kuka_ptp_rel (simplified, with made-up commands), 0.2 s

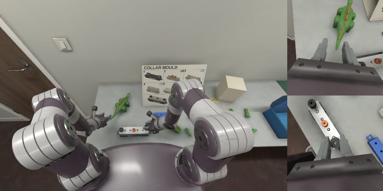R joints -11 14 82 88 129 38 -5, 315 -30 121, 23 53 -81, 91 -40 -1, 27. L joints 29 15 84 84 135 48 -4, 391 241 134, 67 -23 -71, -31 -95 1, 42. Torso joints 830. Base. Camera 14 0 915, 57 -2 -82, -3 -100 0

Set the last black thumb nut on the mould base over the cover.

R: PTP_REL {A1 -0.88, A2 3.64, A3 1.20, A4 -4.03, A5 1.27, A6 0.55, A7 -0.92}
R: GRIP(0.0)
L: PTP_REL {A1 0.08, A2 0.03, A3 -0.01, A4 -0.02, A5 -0.08, A6 0.02, A7 0.00}
